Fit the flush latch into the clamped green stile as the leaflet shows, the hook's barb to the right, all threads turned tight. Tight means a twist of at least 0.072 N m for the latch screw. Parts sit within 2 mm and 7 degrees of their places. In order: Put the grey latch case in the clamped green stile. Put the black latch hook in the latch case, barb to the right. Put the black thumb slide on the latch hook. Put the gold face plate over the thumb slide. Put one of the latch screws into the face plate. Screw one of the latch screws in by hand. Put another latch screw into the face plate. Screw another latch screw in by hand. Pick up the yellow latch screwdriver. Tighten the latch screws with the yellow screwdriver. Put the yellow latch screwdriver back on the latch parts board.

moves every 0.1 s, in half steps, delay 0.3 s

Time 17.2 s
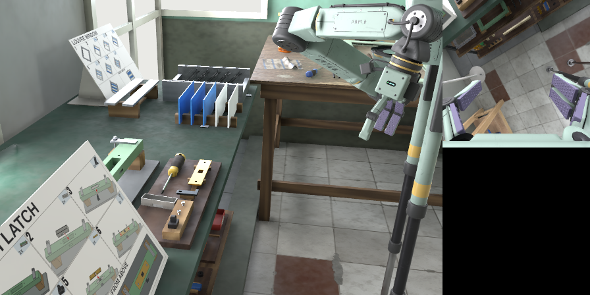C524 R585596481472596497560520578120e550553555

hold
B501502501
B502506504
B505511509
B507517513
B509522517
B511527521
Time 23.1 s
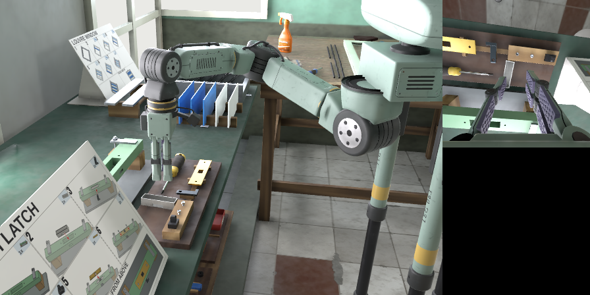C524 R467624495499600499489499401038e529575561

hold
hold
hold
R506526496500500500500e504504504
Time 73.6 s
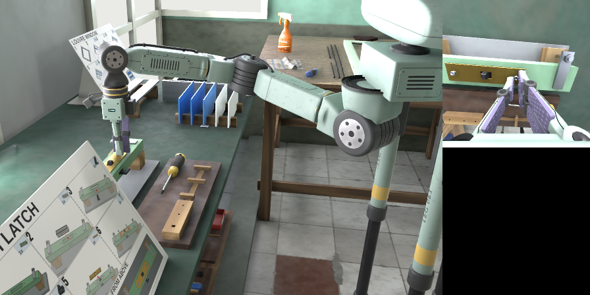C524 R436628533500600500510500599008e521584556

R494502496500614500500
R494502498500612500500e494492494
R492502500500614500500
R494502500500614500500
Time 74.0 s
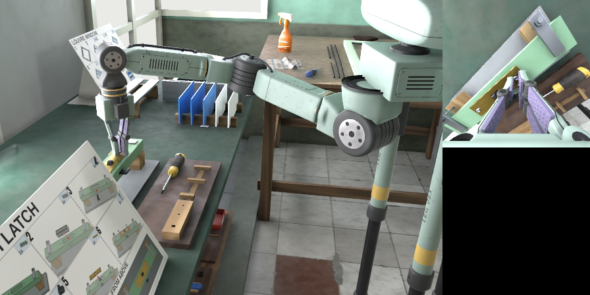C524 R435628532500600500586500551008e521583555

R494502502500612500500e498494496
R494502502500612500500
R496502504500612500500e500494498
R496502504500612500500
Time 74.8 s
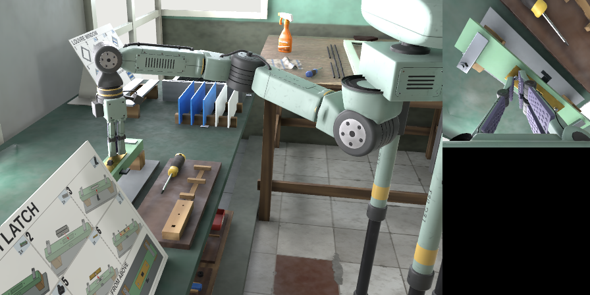C524 R432628533500600500541500409008e519581553

R504502504500612500500e506494504
R504502504500612500500
R506502502500614500500e508490504
R506502502500614500500
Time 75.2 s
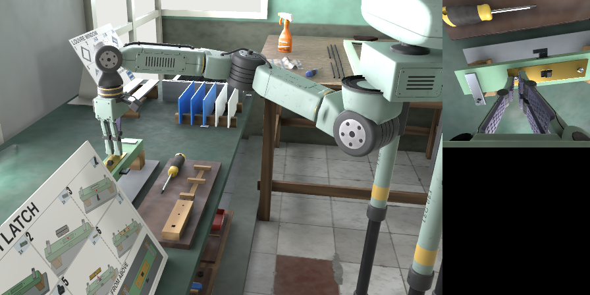C524 R432628534500600500459500409008e520579553

R506502500500614500500e506488502
R506500498500612500500
R506500498500612500500
R506500496500614500500e506488502
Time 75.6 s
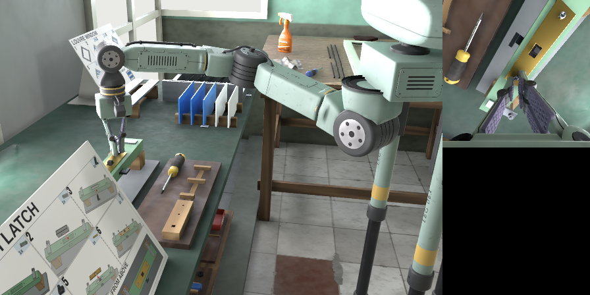C524 R433628535500600500408500460008e521578554

R504500494500612500500
R504500494500604500510e506488500
R502500496498566500507
R500500498498524500500
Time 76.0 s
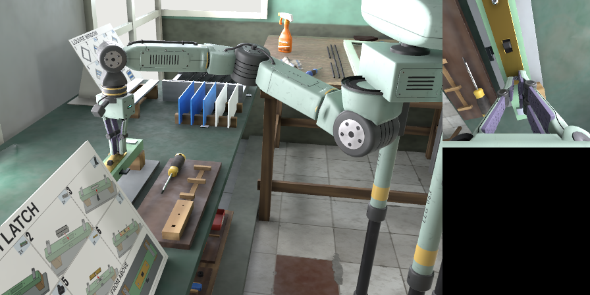C524 R435628535500600500414500551008e523575555

hold
R500500502500492500500
R498500504500452500500e502500500
R496500504500410500500
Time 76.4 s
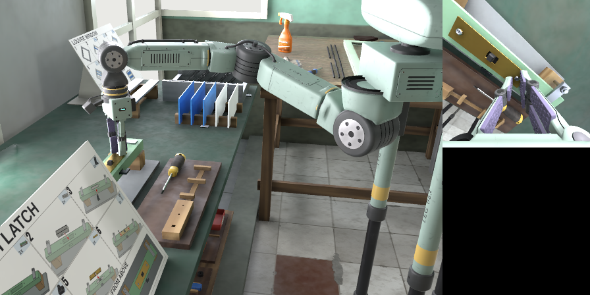C524 R435628534500600500449500586015e523574555

R496498504502390500500
R496500502500386500500e498512500
R494500502500388500500
R492500500500386500500e494508496
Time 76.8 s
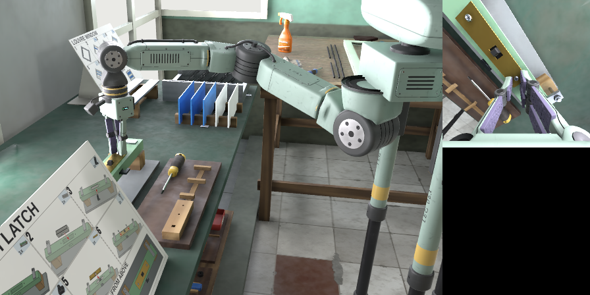C524 R435628534500600500424500565015e523575555

R492500498500386500500e496506496
R494500498500388500500e494508496
R496500498500386500500
R496500496500386500500e498508498
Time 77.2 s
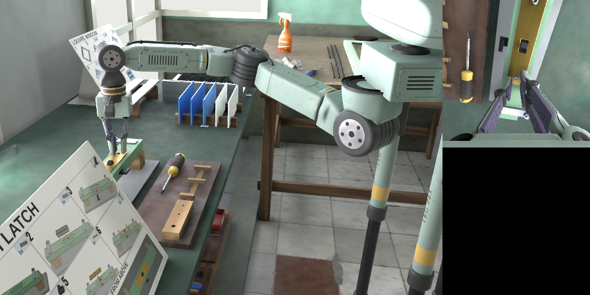C524 R434628535500600500401500486015e521577554

R496500496500386500500
R498500494500388500500e498504498
R498502494500388500500
R500500494500388500500
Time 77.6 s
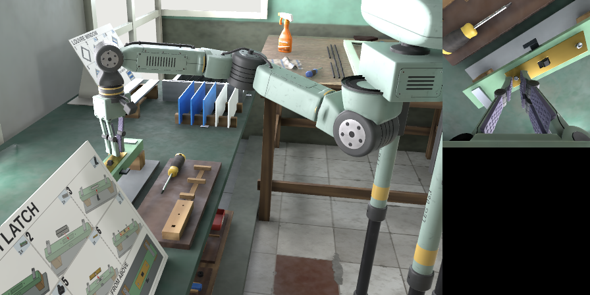C524 R433628534500600500444500417015e520579554

R500500494500386500500e500504500
R502500494500388500500
R504500494500386500500e502504502
R506500496500386500500
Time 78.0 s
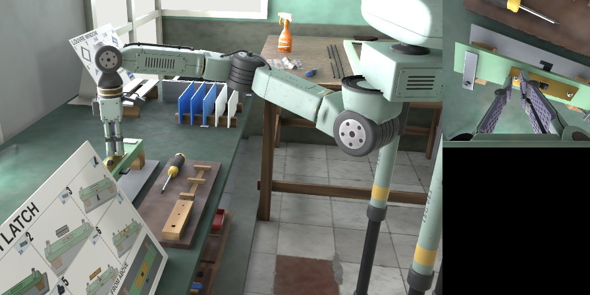C524 R432628533500600500515500401015e519581553

R506500498500386502500e504500506
R506500498500386500500
R506500500500386500500
R506500500500390500500e506506506
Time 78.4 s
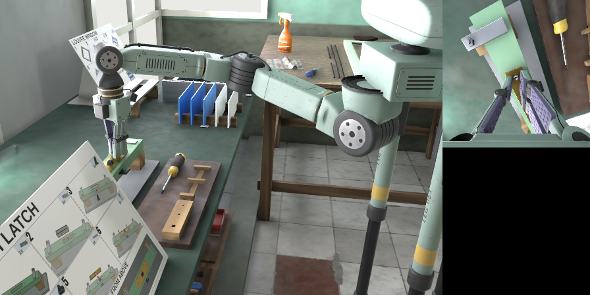C524 R433628532500600500589500454015e519582554

R506500502500386500500
R506500504500386500500e502502504
R504502504500388500500
R504502506500386500500e504502504
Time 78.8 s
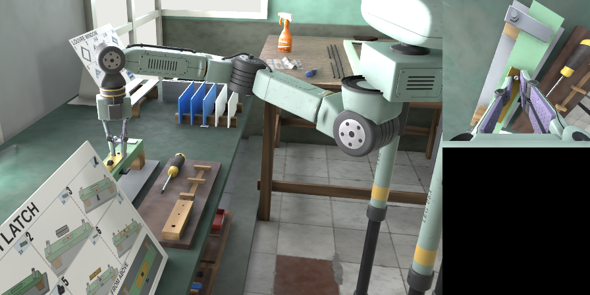C524 R434628532500600500597500525015e520583555

R502502506500386500500
R500500506500394500485e504500502
R500500502500434500500
R500500500500476500500
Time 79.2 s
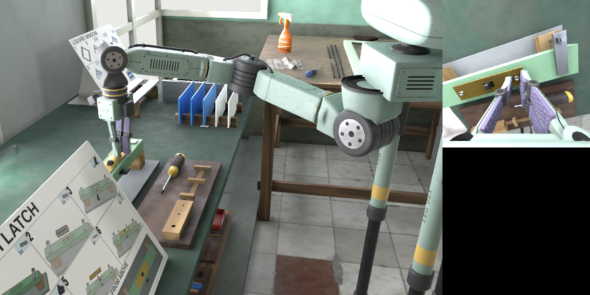C524 R436628533500600500536500593015e521584556

R500500500500496500500
hold
hold
hold
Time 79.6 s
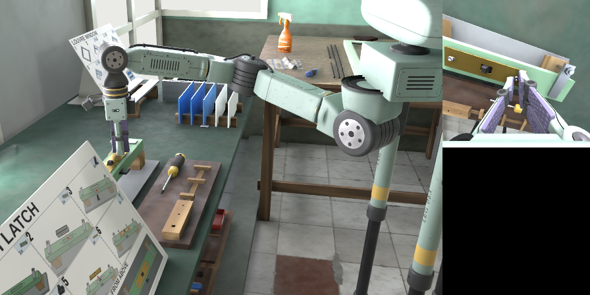C524 R435628534500600500486500599009e521584556

hold
R500500496500546500500
R500500494500594500500
R498500492500612500500e496494496
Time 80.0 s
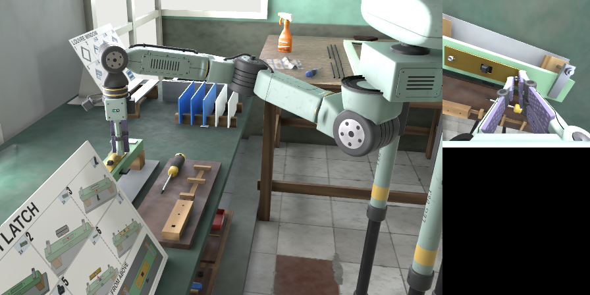C524 R435628534500600500486500599008e521584556

R498500494500612500500e496492496
R496500494500614500500
R496500494500614500500e498496496
R494500496498612500500
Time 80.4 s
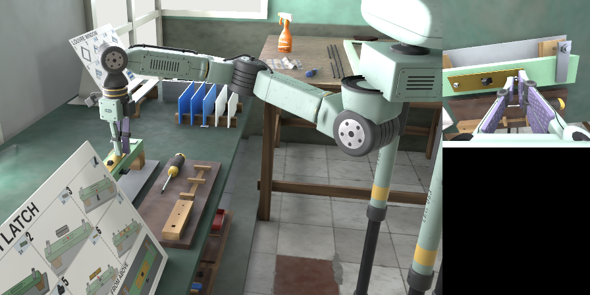C524 R435628533500600500539500592008e521584556

R494500498498614500500e498494496
R494500498500612500500
R494500500500610500500e500490496
R494500500500614500500
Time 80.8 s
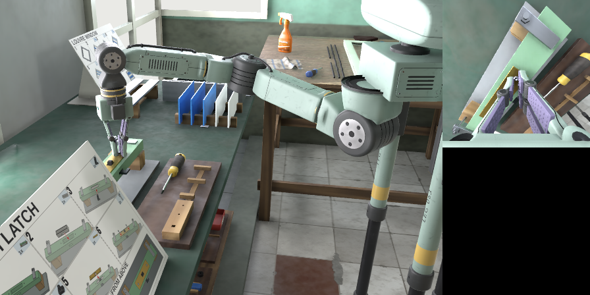C524 R435628532500600501591500541008e520583555

R494500502500612500500
R494500502500614502500e498496498
R496500504500612502500
R496500504500614500500e502492498
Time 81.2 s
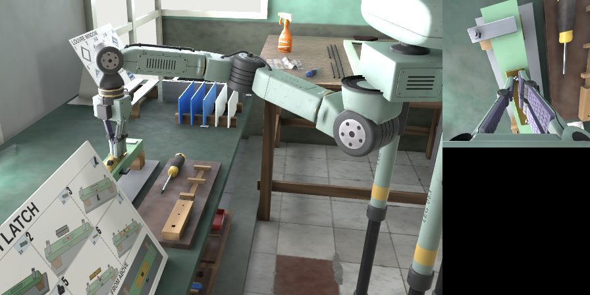C524 R433628532500600500587500451008e519581554

R498502504500612500500
R500502506500614500500e506492502
R500502506500616500500
R502502504500612500500
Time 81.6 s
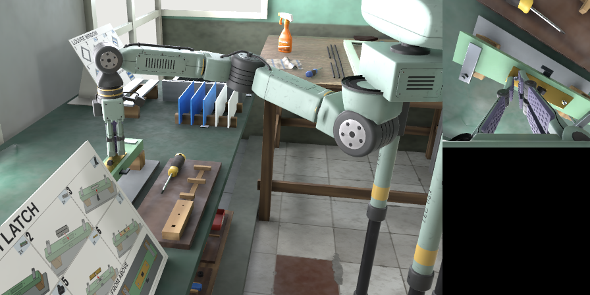C524 R432628533500600500521500402008e519581553

R504502504500612500500e506492504
R504502502500614500500
R504502502500614500500e508490504
R506502500500614500500
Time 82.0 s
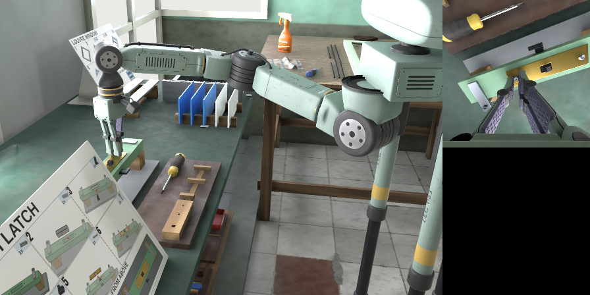C524 R433628534500600500441500419008e520580554

R506502500500612500500e508490504
R506502498500612500500
R506502496500612500500e506488502
R504502496500612500500
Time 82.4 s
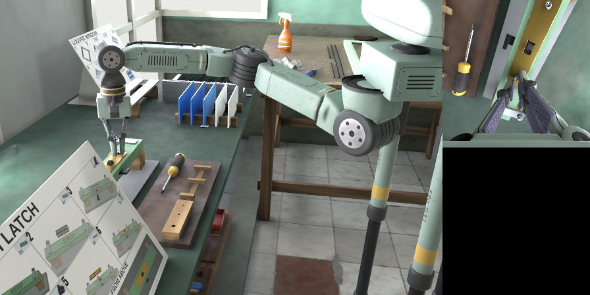C524 R434628535500600500402500480008e521577555

R504502496500606500500
R502502496500566500500e504492500
R500502498500526498500
hold
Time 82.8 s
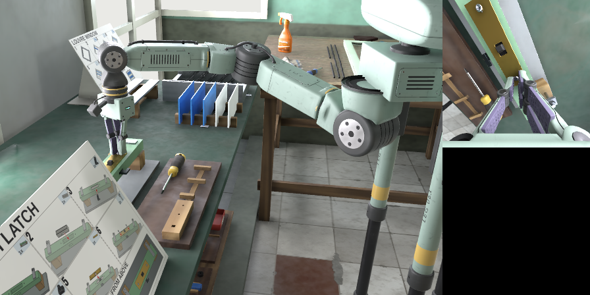C524 R435628535500600500419500559008e523575555

R500502500500500500500
hold
hold
R500502500500498500510
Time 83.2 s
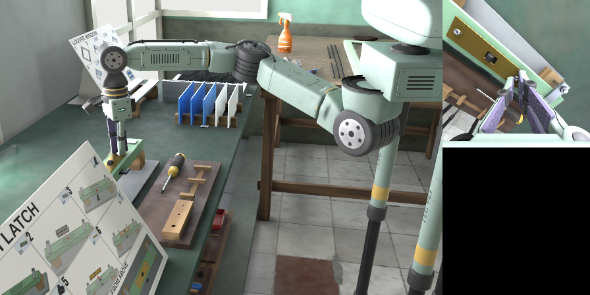C524 R435628534500600500450500586008e523574555

R500502500500498500508
hold
hold
hold
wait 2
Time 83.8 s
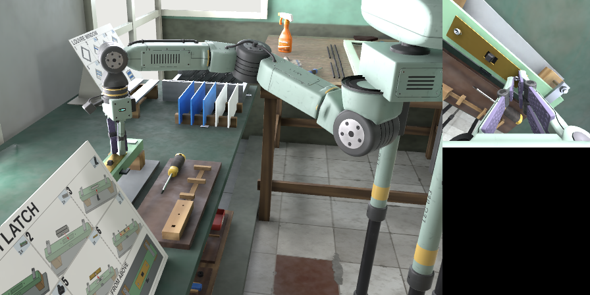C524 R435628534500600500449500586008e523574555

hold
R504486502498500504530
R512474505494500508500
R525476511487498519500
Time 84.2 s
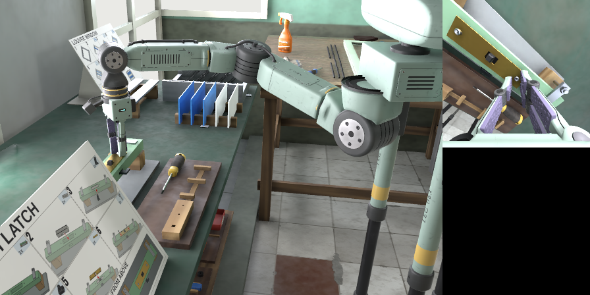C524 R435628534500600500449500586016e523574555

R537490518479496531500
R543498522474496537500e614530583
R545500520474496537500
R547500518474496537500
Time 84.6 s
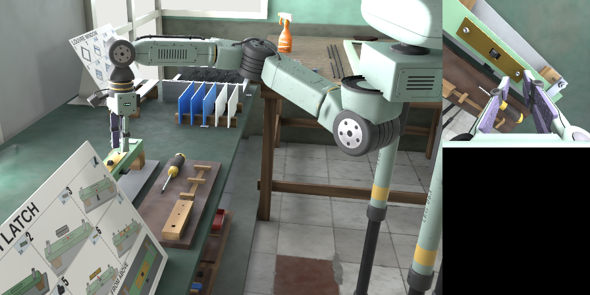C524 R437625534495600497449500586026e530573561

R545502518474494537500
R543506520472492535500
R543508520470488535500
R539508520469482531500
